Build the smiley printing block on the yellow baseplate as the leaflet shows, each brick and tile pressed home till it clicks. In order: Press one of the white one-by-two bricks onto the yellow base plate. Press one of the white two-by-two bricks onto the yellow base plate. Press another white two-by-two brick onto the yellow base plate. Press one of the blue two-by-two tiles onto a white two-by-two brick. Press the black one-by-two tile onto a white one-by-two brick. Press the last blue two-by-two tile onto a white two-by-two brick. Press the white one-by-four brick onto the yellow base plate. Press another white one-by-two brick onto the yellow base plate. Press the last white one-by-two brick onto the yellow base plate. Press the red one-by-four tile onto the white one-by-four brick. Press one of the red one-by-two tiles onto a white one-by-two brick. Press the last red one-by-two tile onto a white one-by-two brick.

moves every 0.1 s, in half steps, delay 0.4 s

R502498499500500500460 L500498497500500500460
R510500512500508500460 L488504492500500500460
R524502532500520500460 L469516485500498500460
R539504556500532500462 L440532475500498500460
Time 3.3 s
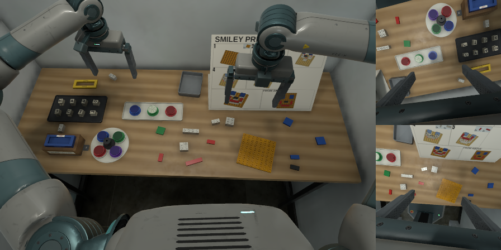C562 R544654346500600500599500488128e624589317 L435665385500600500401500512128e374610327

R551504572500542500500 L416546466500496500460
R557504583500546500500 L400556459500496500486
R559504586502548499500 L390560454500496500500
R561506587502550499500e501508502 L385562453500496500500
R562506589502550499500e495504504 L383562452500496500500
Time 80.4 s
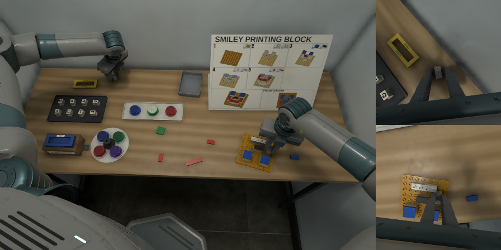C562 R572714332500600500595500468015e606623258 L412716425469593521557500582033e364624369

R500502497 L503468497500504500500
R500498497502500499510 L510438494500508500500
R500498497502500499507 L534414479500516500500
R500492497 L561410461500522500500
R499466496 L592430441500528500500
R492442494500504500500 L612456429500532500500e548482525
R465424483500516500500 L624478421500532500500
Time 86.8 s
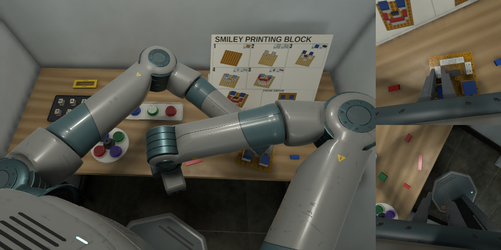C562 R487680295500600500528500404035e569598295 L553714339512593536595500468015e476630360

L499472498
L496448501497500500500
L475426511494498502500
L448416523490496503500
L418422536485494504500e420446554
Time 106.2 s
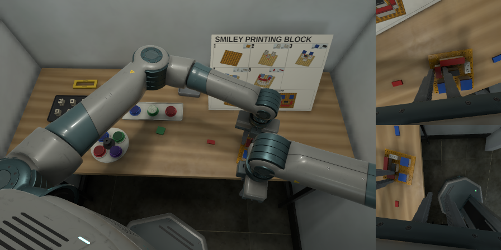C562 R538681290500600501478501403034e610600247 L553712338500600500595500468024e472632363

R469532578 L485430531
R460542602 L474422559500500500512
R455548617 L464422585e458450530
R451550625 L459428600
R450550626 L455434608
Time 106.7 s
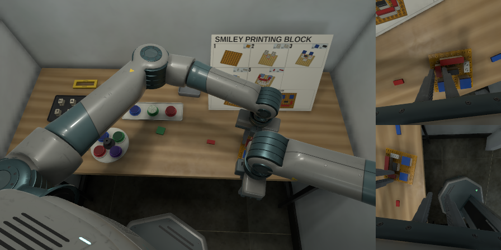C562 R537682292500600501478501403034e609599250 L553709338500600500595500468022e471630363

R450552626e431540598 L455438611
R451552625e428540592 L454438612
R453554624 L454440610
R458556611 L457444601
R465558595 L464450588
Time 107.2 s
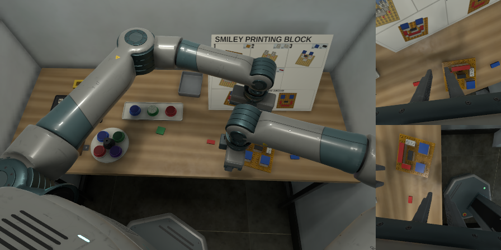C562 R529691314500600500478500403034e599606269 L547695354500600500595500468034e463621369

R474558569 L470460573
R484552543 L478468555
R491538521 L486480536
R496520508 L492488515
hold
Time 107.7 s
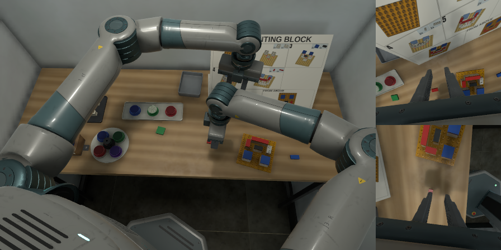C562 R520702337500600499478499403034e585614286 L538684375500600499595499468034e453616374

hold
hold
hold
hold
hold
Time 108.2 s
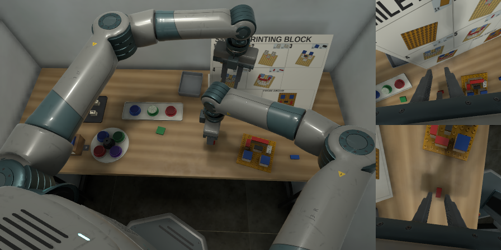C562 R518709343500600500478500403034e580620289 L535680383500600500595500468034e450614375

L502498496
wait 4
R502516496
R502534496500502500500
R503546495
R500544497
R502532499
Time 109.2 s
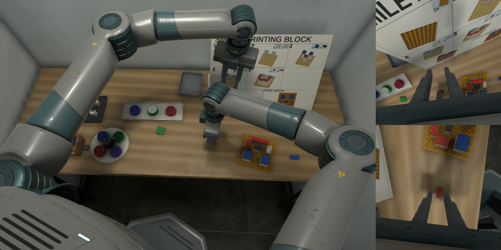C562 R518709343500600501478501403034e580620289 L535680382500600500595500468034e450614375

R499520498
hold
R499504498
hold
R500500497500500500466
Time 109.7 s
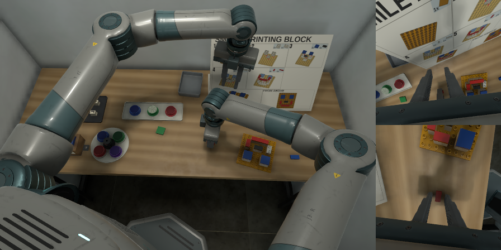C562 R519717343500600500477500403034e580624289 L535680382500600500595500468034e450614375

R500498497
hold
hold
hold
hold
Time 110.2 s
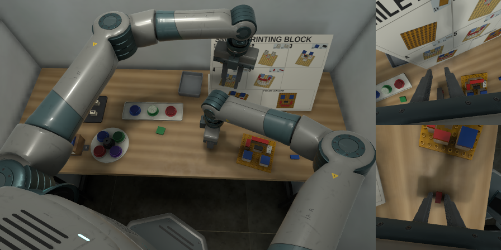C562 R519718343500600500477500403017e580625289 L535680382500600500595500468034e450614375

R500476497500494500500
R502454499500486500500
R507436496500474500500
R518432493500464500500
R532438491500456500500
R545448488500452500500
R557462486500452500500e534472469
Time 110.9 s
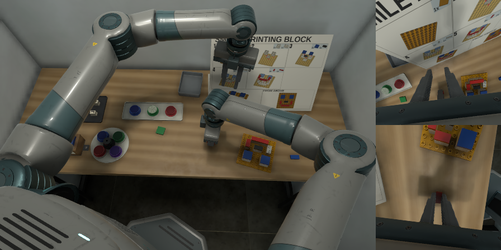C562 R519716343500600500479500402015e580624289 L535680382500600500595500468034e450614375

R564472483500452500500
R567484483500452500500
R571492482499452498500
R571496482499452498500
R572498483500450497500
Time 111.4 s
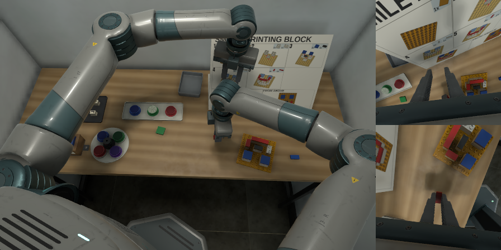C562 R525704342500600500507500400015e585616285 L535680382500600500595500468034e450614375

R571498482502450499500
R571498482502450499500
R570498483500452500500
R570498483500452500500
R572500483499452498500
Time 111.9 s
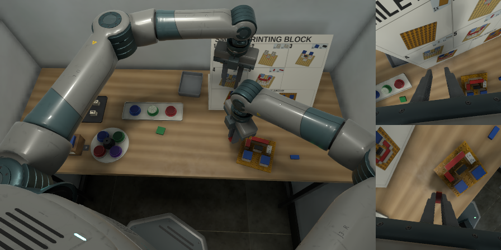C562 R539703339500600500539500408015e593614277 L535680382500600500595500468034e450613375

R571500482499450498500
R571502482499450498500
R570502483500450500500
R568508484500452500500
R566516486502452499500
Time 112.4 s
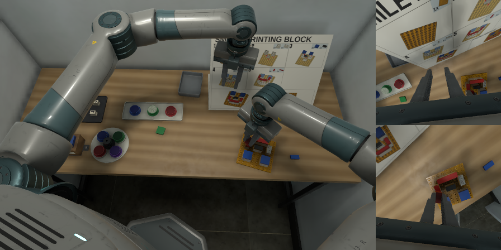C562 R553703336500600500567501426015e600614268 L536680382500600500595500468034e450613375

R552528487502458499500
R536534490502464499500
R519528495500476500500
hold
hold
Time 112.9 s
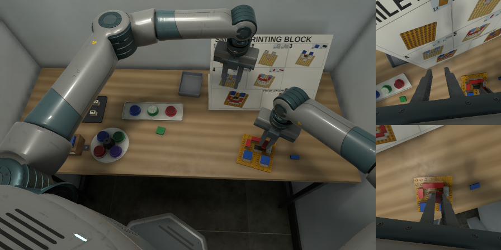C562 R567704333500600500588500453015e605615260 L536680382500600500595500468034e450613375

hold
L499498498
hold
hold
hold
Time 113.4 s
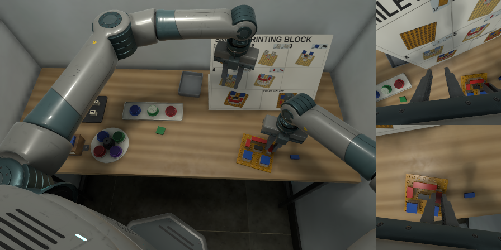C562 R572709332500600500595500468015e607618257 L536680382500600500595500468034e450613375

hold
hold
R497498500
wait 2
R497500500
R497504497
R497508497
R499510498
R499510498
R499510498
R499510498
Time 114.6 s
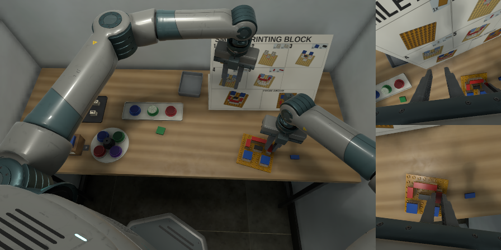C562 R571709332500600500595500468015e606618258 L536680382500600500595500468034e450613375

R499514498
hold
hold
hold
R499504498
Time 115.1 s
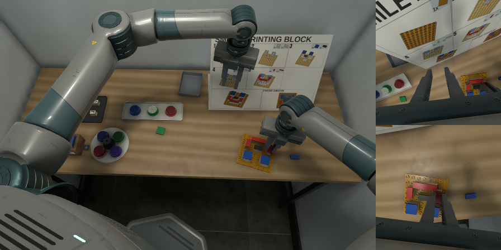C562 R571711332500600500595500468015e606619258 L536680382500600500595500468034e450613375

R499496498
R499494498
hold
R499496498
R499500498
R499504498
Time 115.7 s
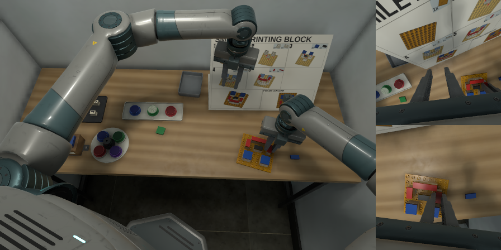C562 R571711332500600500595500468015e606619258 L536680382500600500595500468034e451613374

R499508498
R499510498
R499512498
hold
hold
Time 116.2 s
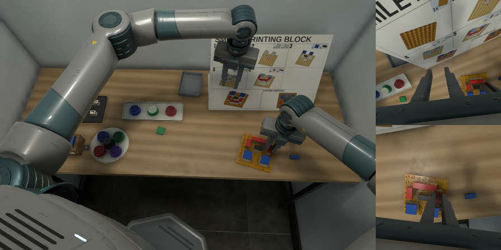C562 R572711332500600500595500468015e606619258 L536680382500600500595500468034e450613375

hold
R499502498
R499498498500500500510
R499496498500500500507
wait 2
R497492497
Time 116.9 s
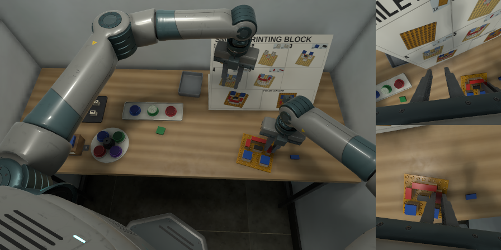C562 R572712332500600500595500468015e606620258 L536680382500600500595500468034e450613374

R498474494
R500450487
R497426463
R494414434500500500540
R491414406500500500540
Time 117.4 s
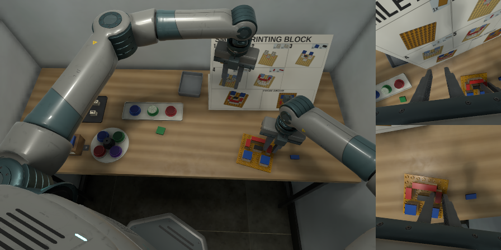C562 R572711332499600500595501468022e606620258 L536680382500600500595500468034e450613375

R492418391500500500540e533450415
R492426391500500500516
R493436399
R492448416
R493460433
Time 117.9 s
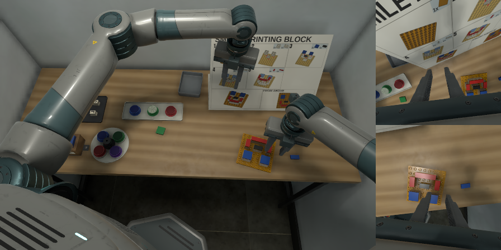C562 R571699324500600501595501468055e610613250 L536680382500600500595500468034e450613375

R495474457
R496486477
hold
hold
hold
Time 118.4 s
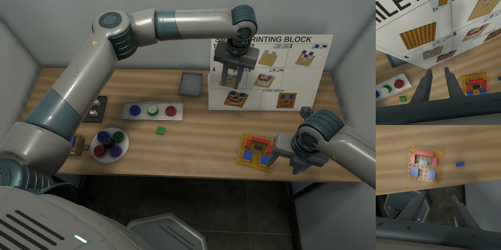C562 R570687305500600501595501468071e615605234 L536680382500600500595500468034e450613374

hold
hold
hold
hold
hold
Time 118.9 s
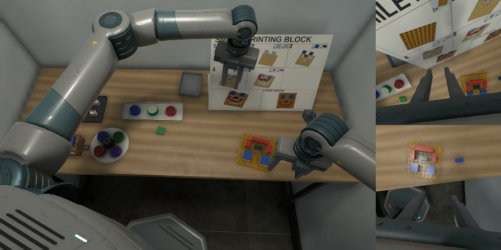C562 R570685303500600501595501468071e616605232 L536680382500600500595500468034e450613374

hold
hold
hold
hold
hold
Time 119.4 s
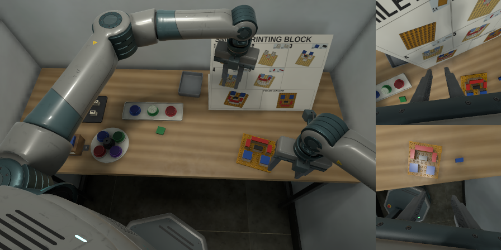C562 R570685303500600501595501468071e616605232 L536680382500600500595500468034e450613374

done
